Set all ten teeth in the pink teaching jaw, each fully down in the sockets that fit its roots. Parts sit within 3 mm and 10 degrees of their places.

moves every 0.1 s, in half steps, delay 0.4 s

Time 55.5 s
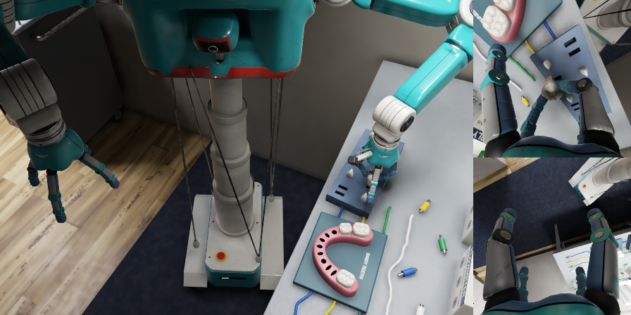C550 R421645362500600500600500494126t500427623i572500623m500572623r428500623e384593423 L579716411500600500403500524022t500518622i583500619m500483622r420500620e626636455

L445500411498452499500r502500501
L445500411498452499500
L445500411498452500500
L445502412498454500500
L453512427500462500500
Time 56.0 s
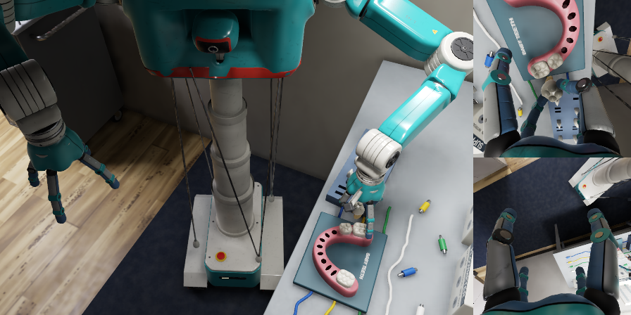C550 R421645362500600500600500494126t500427623i572500623m500572623r428500623e384593423 L564715386500600501402500479022t500518622i577500621m500483622r423500621e610648435

L464524445500470500500
L482530467498484499500
L493530487
L500526498
L500518502
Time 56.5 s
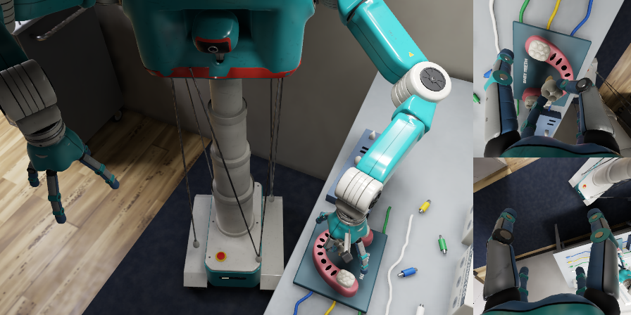C550 R421645362500600500600500494126t500427623i572500623m500572623r428500623e384593423 L550717363500600502419501441022t500518622i576500622m500483622r424500622e588652420

L500510502
hold
hold
hold
hold
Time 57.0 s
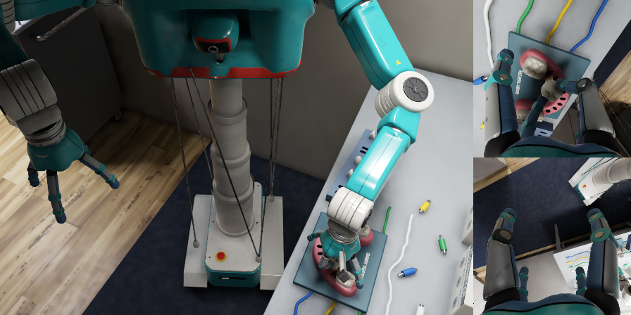C550 R421645362500600500600500494126t500427623i572500623m500572623r428500623e384593423 L549723360500600501422501438022t500518622i576500622m500483622r424500622e585654420

L500502502500498500500
L500508500
L498512500499498502500
L499512502
L500510502
L500510502
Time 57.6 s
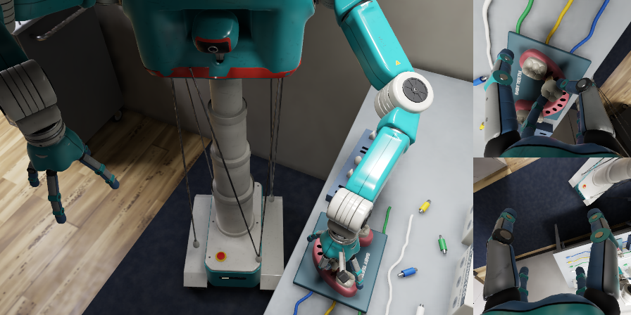C550 R421645362500600501600500494126t500427623i572500623m500572623r428500623e384593423 L549724359500600500422501437022t500518622i576500622m500483622r424500622e584655420

L499512502
L499512502
L500512502
L500512502
L500512502
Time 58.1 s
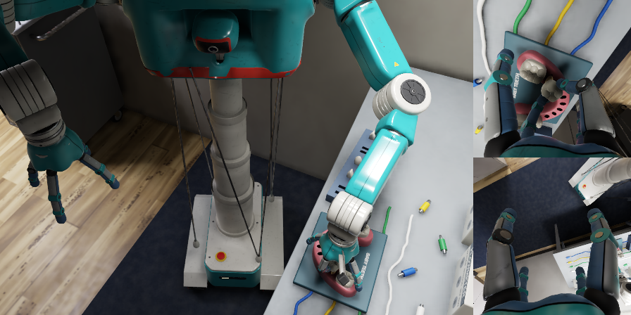C550 R421645362500600501600500494126t500427623i572500623m500572623r428500623e384593423 L549727359499600500422499437022t500518622i576500622m500483622r424500622e584656420

L500512502
L500512502
L500512502
L499512502
L499512502
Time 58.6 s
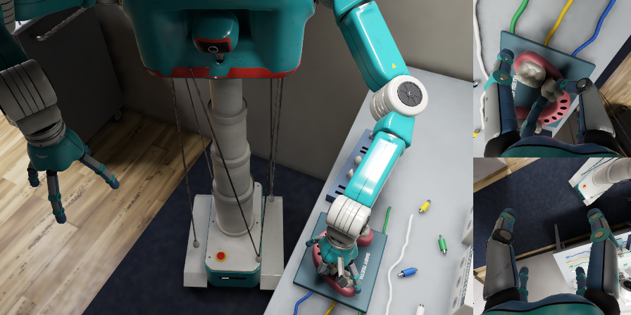C550 R421645362500600501600500494126t500427623i572500623m500572623r428500623e384593423 L549730359500600500422500437022t500518622i576500622m500483622r424500622e582657420

L500510502
hold
hold
hold
L500502502
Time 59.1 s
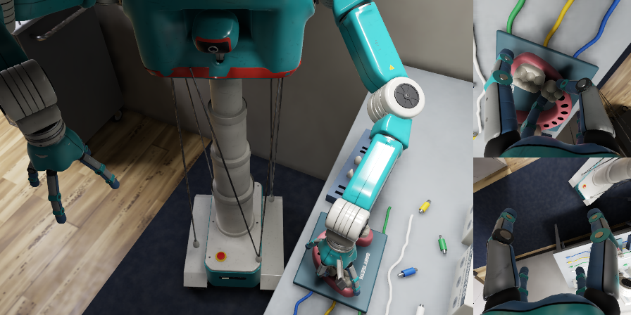C550 R421645362500600500600500494126t500427623i572500623m500572623r428500623e384593423 L549733359499600500422499437021t500517622i576500622m500482622r424500622e581658420

hold
hold
hold
L500502502
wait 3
Lt500493497m500510496
Lt500498499m500503499
Lt500501500m500499500
Lt500502500m500498500
Lt500502500m500498500
hold
L500498502t500504500i501500499m500496500r499500499
L500486502t500507500i511500494m500493500r489500494
L501472504t500507501i513500492m500493501
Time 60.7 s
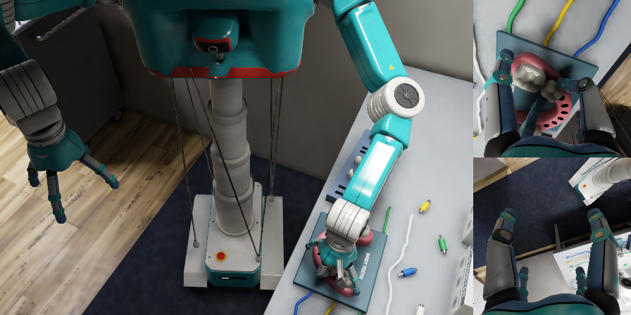C550 R421645362500600501600500494126t500427623i572500623m500572623r428500623e384593423 L549733359499600500422500437026t500520622i576500622m500480622r424500622e582658420

L508462517500506500500i514500492r488500493
L521460534500514500500i511500492r489500492
L537472559500522500500t500501500i508500494m500498500r490500492
L548488577500528500500t500499500i505500496m500501500r492500494
L555498589502532500500t500495499i503500497m500507498r497500497
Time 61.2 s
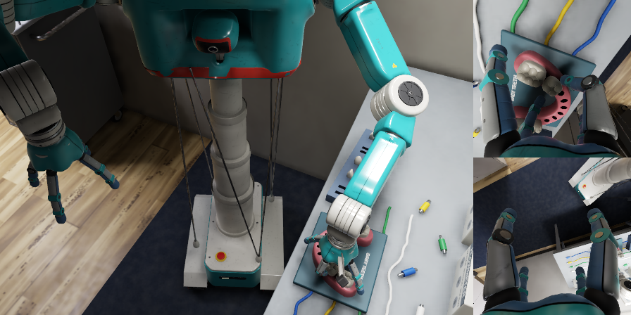C550 R421645362500600501600500494126t500427623i572500623m500572623r428500623e384593423 L549727361499600500421499438040t500527623i587500615m500473623r414500617e585656421

L555500591502532500500t500497500i503500497m500503500r498500498
L555502591500532500500t500496499m500506498r501500500
L555502591500532500500t500501500m500499500r498500499
L555502591502534500500i501500499m500499501
L555502591502534500500t500501501
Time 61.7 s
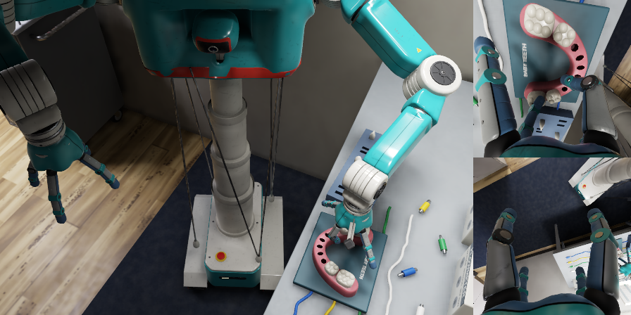C550 R421645362500600501600500494126t500427623i572500623m500572623r428500623e384593423 L562723381500600500408500461035t500524623i595500610m500476622r405500610e607652434

L555504591500532500500
L555502589500532500500
L555502589500532500500
L555502591500532500500
L555502591502532500500
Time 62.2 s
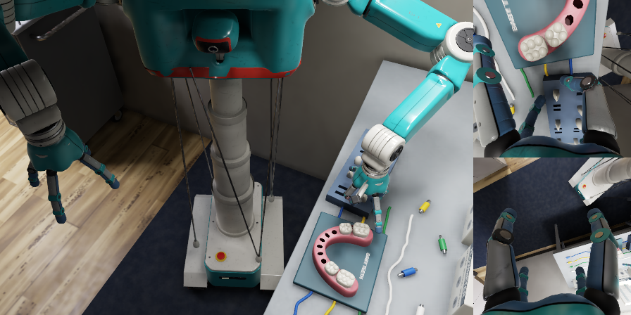C550 R421645362500600501600500494126t500427623i572500623m500572623r428500623e384593423 L577723406500600500400500491036t500525623i596500608m500475623r403500608e623641453

L555502591502534500500
L555504591500534500500
L555504591500532500500
L555502591500532500500
L553504588500532500500
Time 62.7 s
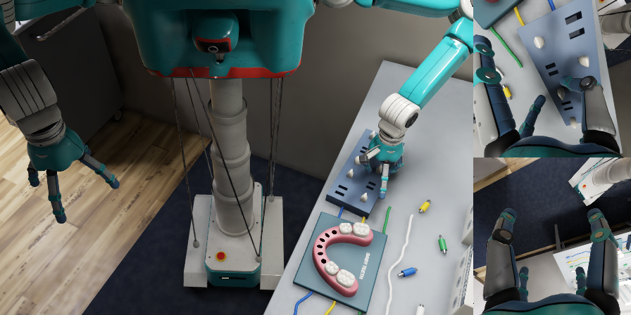C550 R421645362500600501600500494126t500427623i572500623m500572623r428500623e384593423 L592723430501600500403501522036t500525623i596500608m500475623r403500608e632624470

L548508577500528500500
L538512563500520500500
L527516543502512500500
L517518527
L507518513500500500500
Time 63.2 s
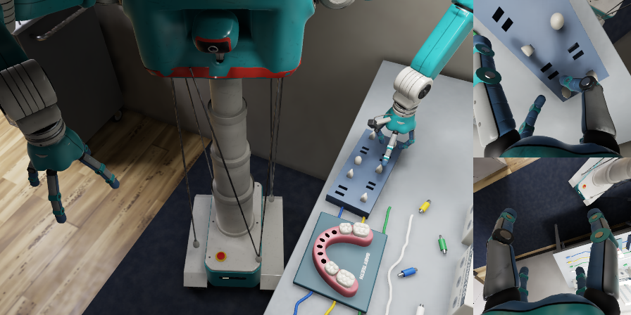C550 R421645362500600501600500494126t500427623i572500623m500572623r428500623e384593423 L606723454501600499413501550036t500525623i596500608m500475623r403500608e632608479

L501514506
L500508500
L500504500
hold
hold
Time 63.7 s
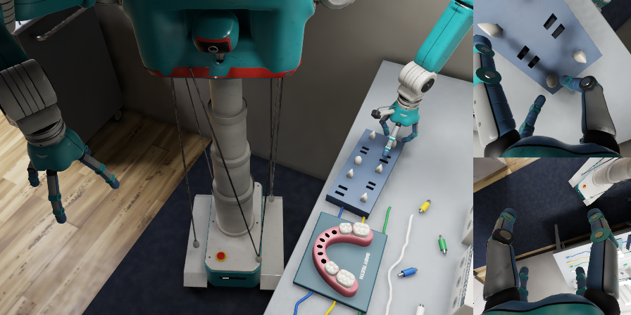C550 R421645362500600500600500494126t500427623i572500623m500572623r428500623e384593423 L610727460500600500416500555036t500525623i596500608m500475623r403500608e632608480

hold
L500510500t500499500m500502500
L498520500t500495498i499500501m500507497r501500501
L499526502t500496500i501500500m500504500r501500500
L500528502t500497499i500500501m500504499
L500524502t500495499i497500503m500507498r502500502
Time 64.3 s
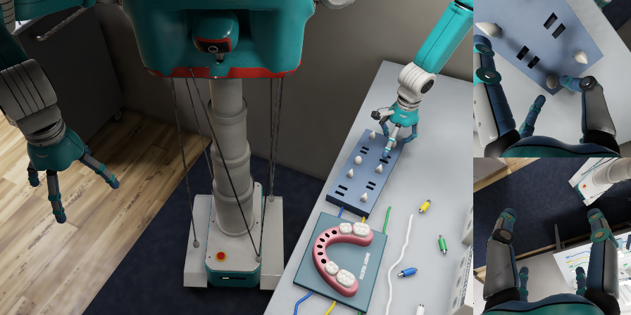C550 R421645362500600500600500494126t500427623i572500623m500572623r428500623e384593423 L610728460501600500416501554035t500524623i596500608m500476623r403500608e632610480

L500516502t500496500i499500500m500504500r499500499
L500510500t500497501m500503501
Lt500498501m500501502
Lt500496501m500503501
Lt500497500
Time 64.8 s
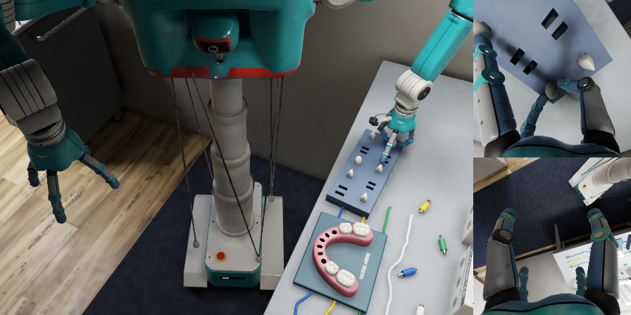C550 R421645362500600500600500494126t500427623i572500623m500572623r428500623e384593423 L610734460501600500416501554021t500518622i595500610m500484621r404500609e633616480

Lt500495498i503500497m500507497r497500498
L500500502t500492495i501500500m500513493r499500500
L500498502t500489494i497500502m500517490r503500502
L500486502500500502500i495500503m500516491r506500505
L500470500i495500504r506500505
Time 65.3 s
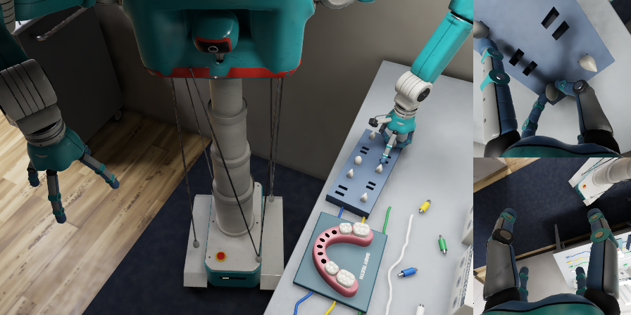C550 R421645362500600500600500494126t500427623i572500623m500572623r428500623e384593423 L610734460501600500416501554017t500515624i592500612m500485624r407500612e633616480

L500450498500504500500i494500504r504500503
L494434493500508500500i494500504
L483436480500512500500
L470448462500516500500i495500503
L457468443500518500500i495500503
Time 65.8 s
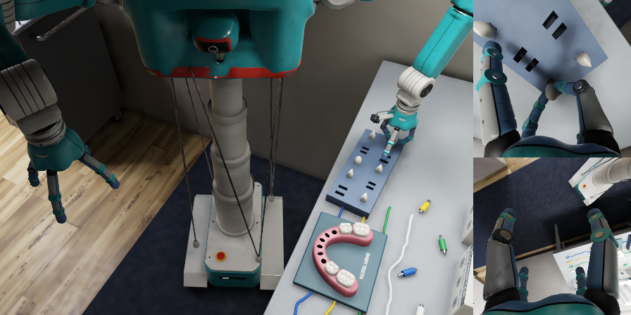C550 R421645362500600500600500494126t500427623i572500623m500572623r428500623e384593423 L610727460500600500417500555014t500514623i588500616m500486622r413500616e632609480

L445486427500520500500
L439498418500522500500
L438502416500522500500
L438502416500522500500
L436500417498522500500
